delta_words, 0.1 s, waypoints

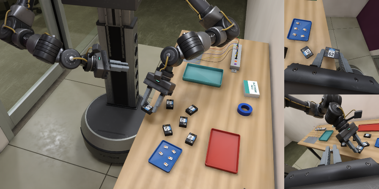R -70 607 796, 91 35 24, 22 10 -97, 10. L 22 724 700, -41 79 -46, -77 -2 64, 44. Camera 803, -1 69 73, 100 1 0

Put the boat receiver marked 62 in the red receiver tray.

R left 1 near 1 close 10 L left 19 up 26 away 44 tipaway 2 cw 17 tipleft 1 close 10
